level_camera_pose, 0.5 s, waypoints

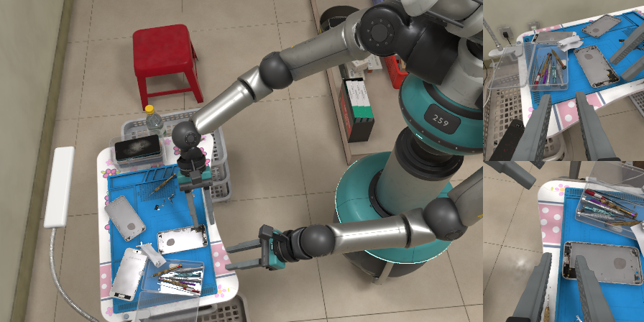R -146 1075 449, 11 77 -63, -98 0 -18, 30. L -71 1047 340, -83 56 3, 4 1 100, 30. Camera 1622, -4 87 50, 100 5 0
R464769362511577437402500482030 L482762335417556503504501600030

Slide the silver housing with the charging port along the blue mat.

R464778362511577437402500482007
